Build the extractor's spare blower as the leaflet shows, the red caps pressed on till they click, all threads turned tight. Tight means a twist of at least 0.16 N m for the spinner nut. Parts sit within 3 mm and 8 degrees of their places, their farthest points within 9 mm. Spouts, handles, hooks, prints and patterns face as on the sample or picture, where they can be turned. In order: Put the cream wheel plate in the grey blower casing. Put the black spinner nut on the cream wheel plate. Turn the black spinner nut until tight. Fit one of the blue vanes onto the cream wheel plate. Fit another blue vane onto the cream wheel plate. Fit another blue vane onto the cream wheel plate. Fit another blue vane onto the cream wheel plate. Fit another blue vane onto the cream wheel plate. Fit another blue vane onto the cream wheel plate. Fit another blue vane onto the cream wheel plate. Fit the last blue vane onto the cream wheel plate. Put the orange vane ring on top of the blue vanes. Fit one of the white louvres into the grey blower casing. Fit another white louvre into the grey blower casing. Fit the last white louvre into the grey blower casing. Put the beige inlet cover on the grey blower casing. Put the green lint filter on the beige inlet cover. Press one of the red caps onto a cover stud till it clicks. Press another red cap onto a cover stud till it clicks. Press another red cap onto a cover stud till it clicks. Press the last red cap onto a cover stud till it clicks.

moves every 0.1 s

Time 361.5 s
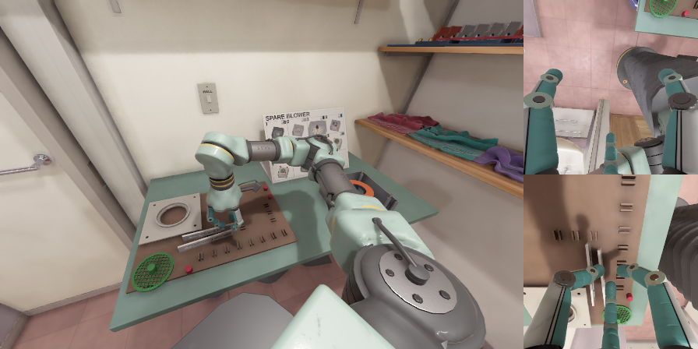C536 R474606334501600499486499401021t500481647i516509646m484509646e539560358 L402544240500600500559500581142t500582647i571459647m429459647e375516183 E458536

R442514488501461501500
R450519489500464501500
R465522492500473500500
R481521495500483501500
R493513498501492501500
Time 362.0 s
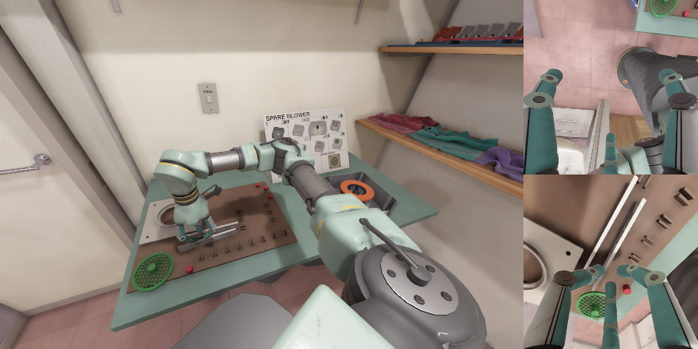C536 R454614331501600499534499406021t500481647i516509646m484509646e519562356 L402544240500600500559500581142t500582647i571459647m429459647e376516183 E458536

R499505500
hold
R502499500
hold
hold
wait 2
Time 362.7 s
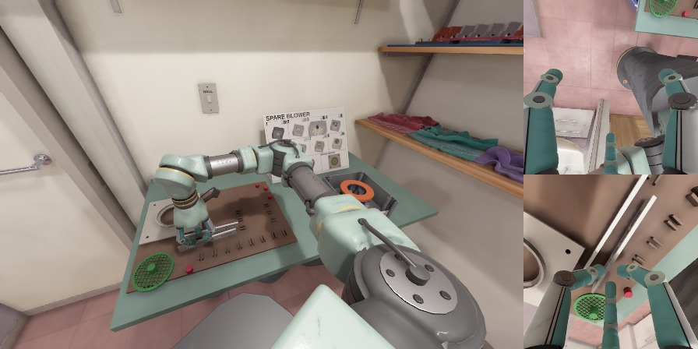C536 R454616331500600500536500407021t500481647i516509646m484509646e519563356 L402544240500600500559500581142t500582647i571459647m429459647e375516183 E458536

hold
R502499500
hold
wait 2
R502507500
R503514500
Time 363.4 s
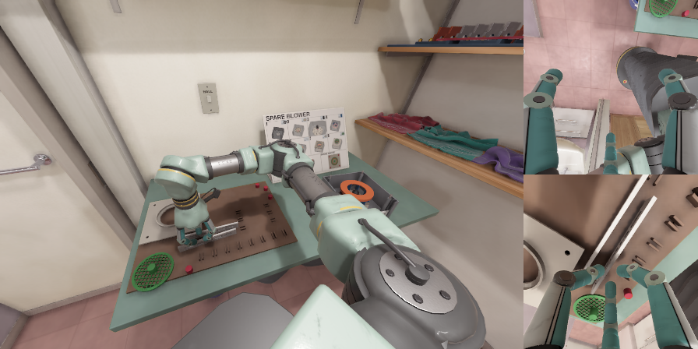C536 R454617331500600500536500407021t500481647i516509646m484509646e519563356 L402544240500600500559500581142t500582647i571459647m429459647e375516183 E458536

R503517500
R502514500
R501508500
hold
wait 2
Rt500506499i496498500m504498500
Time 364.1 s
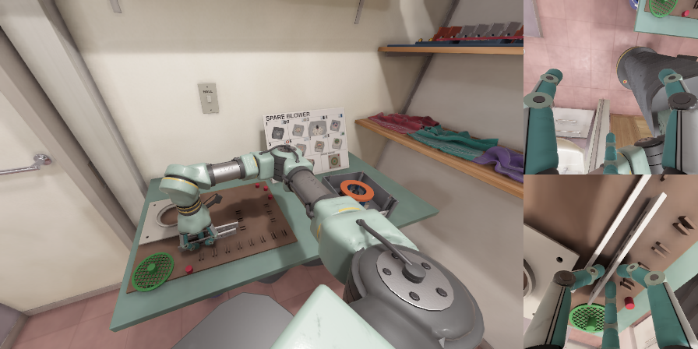C536 R454622331500600500536500407021t500481647i516509646m484509646e520567356 L402544240500600500559500581142t500582647i571459647m429459647e375516183 E458536

hold
Rt500505500i496498500
Rt500504500i496498500m504498500
Rt500504500i496497500m504498500
Rt500499500i496497500
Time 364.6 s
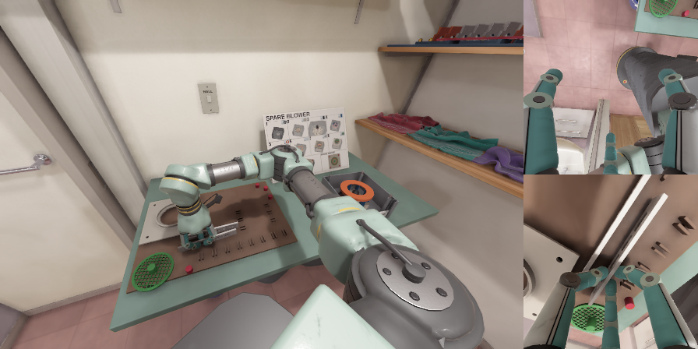C536 R454622331500600500536500407010t500488647i511507647m488507647e520567356 L402544240500600500559500581142t500582647i571459647m429459647e375516183 E458536

Rt500499500i500499500m504497500
Rm505497500
Rm505497500
Rm505496499
Rt500509496i489493494m510493493
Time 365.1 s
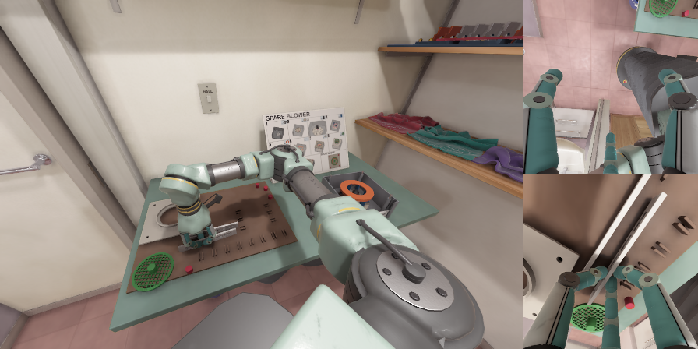C536 R454622331500600500536500407008t500486647i511506647m493505648e520567356 L402544240500600500559500581142t500582647i571459647m429459647e375516183 E458536

Rt500518490i478488485m520487484
Rt500524485i472484478m526484476
hold
hold
Rt500522487m524484478
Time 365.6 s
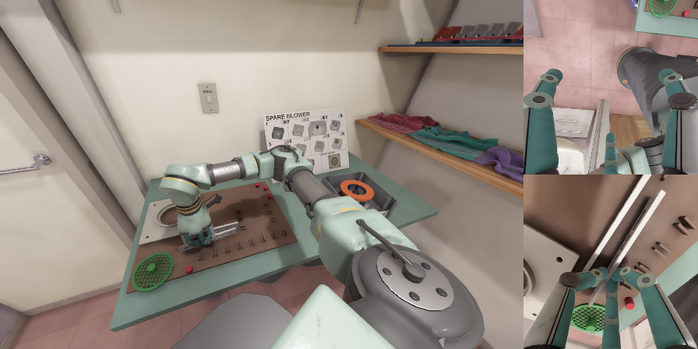C536 R454622331500600500536500407001t500488646i506504645m496504645e520567356 L402544240500600500559500581142t500582647i571459647m429459647e375516183 E458536

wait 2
R502485500
R506471500500502500500
R521462503500514500500
R539464506500527500500
R554473510500537500500
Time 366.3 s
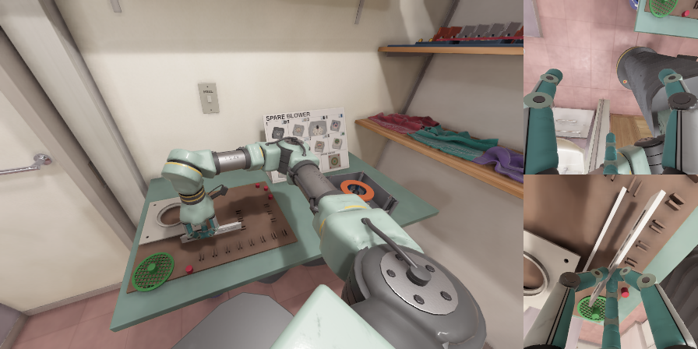C536 R461612332500600500522500403001t500488646i506504645m496504645e526561357 L402544240500600500559500581142t500582647i571459647m429459647e376516183 E458536

R562481512500540500500
R565488512499540500500
R566490512499540500500
R565491512500540500500
R565491511500540499500
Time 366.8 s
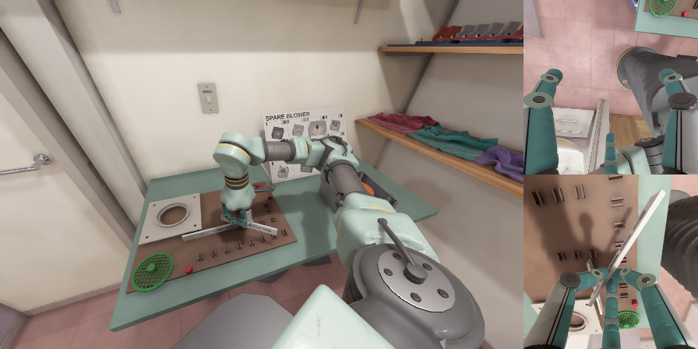C536 R489606337499600500461500408001t500488646i506504645m496504645e555561357 L402544240500600500559500581142t500582647i571459647m429459647e375516183 E458536

R564490511500540499500
R565490511499540499500
R564490511500540500500
R565491511500540500500
R564491511500540499500
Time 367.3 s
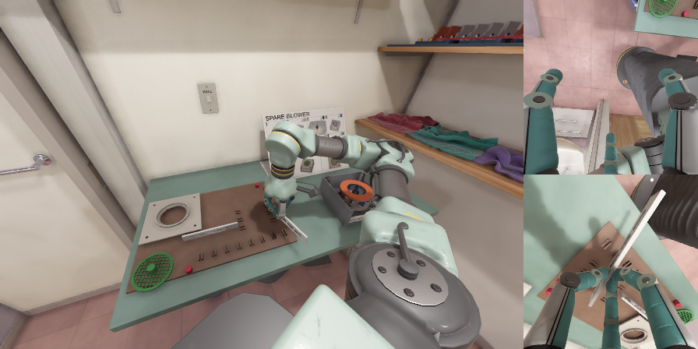C536 R517602342499600500414499449001t500488646i506504645m496504645e586558345 L402544240500600500559500581142t500582647i571459647m429459647e375516183 E458536

R565490511500540499500
R564490511500540499500
R564490511500540500500
R564491511500540500500
R565491511500540500500
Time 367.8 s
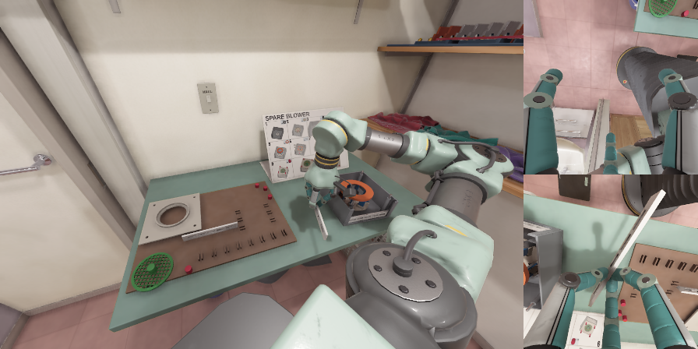C536 R546598348500600500400500510001t500488646i506504645m496504645e611550322 L401544240500600500559500581142t500582647i571459647m429459647e375516183 E458536

R565490511500540499500
R564490511501540499500e524490456
R564490511501540499500e519495461
R564490511500540500500
R564491511500540500500
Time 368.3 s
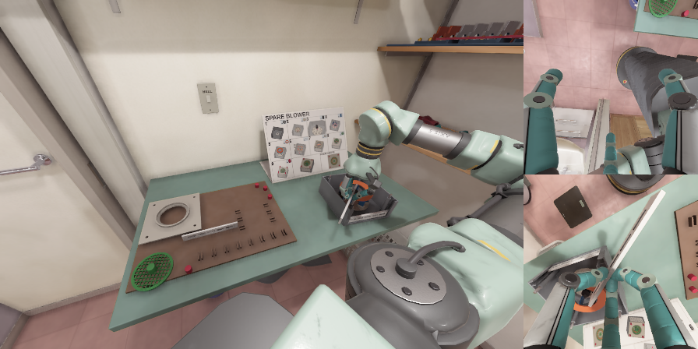C536 R575594353500600500426500567001t500488646i506504645m496504645e622545301 L401544240500600500559500581142t500582647i571459647m429459647e375516183 E458536

R564493511500540499500
R563499510500540499500
R558507509500538499500
R541517506501527499500e504512492
R522522503501515499500
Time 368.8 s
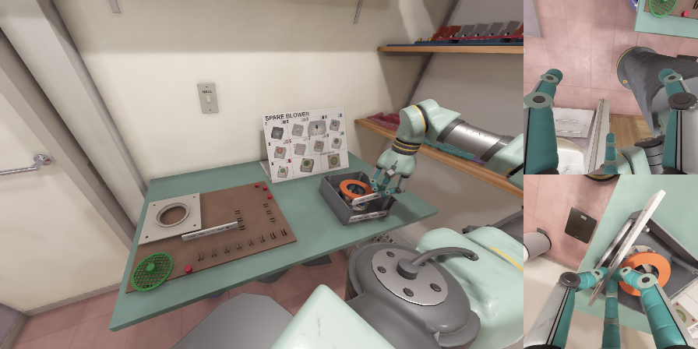C536 R602596358500600499475501597001t500488646i506504645m496504645e625545292 L401544240500600500559500581142t500582647i571459647m429459647e374516183 E458536

R507517500
R501508499500502500500
hold
hold
hold
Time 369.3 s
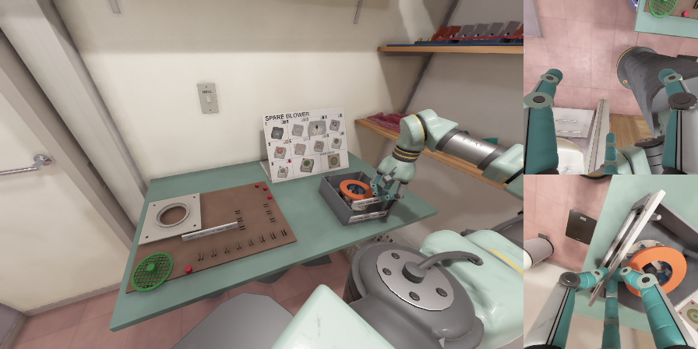C536 R604601358500600500480500598001t500488646i506504645m496504645e626548291 L401544240500600500559500581142t500582647i571459647m429459647e374516183 E458536

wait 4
R499498498
hold
R499498498
hold
hold
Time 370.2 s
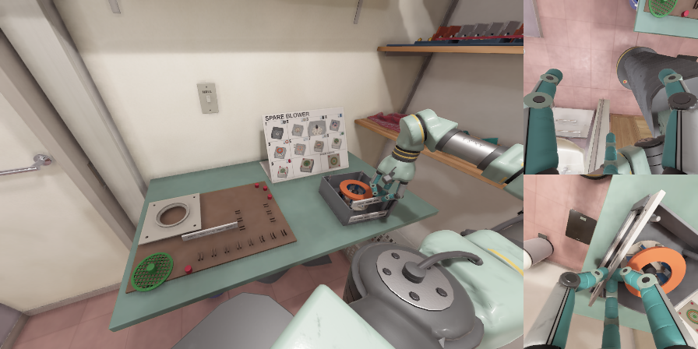C536 R603601358500600500480500598001t500488646i506504645m496504645e626548291 L401544240500600500559500581142t500582647i571459647m429459647e374516183 E458536

R499498499499501497500
R499499500498503496500
R499502500498502496500
R500504500
R500504498
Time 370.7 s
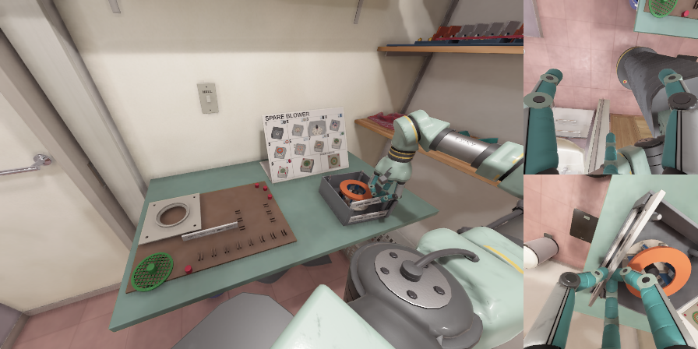C536 R603602358504600497482503598001t500488646i506504645m496504645e625547294 L401544240500600500559500581142t500582647i571459647m429459647e375516183 E458536

R499504498500500501500
R500505498500500503500
R501507499499501504500
hold
R500502499500500502500
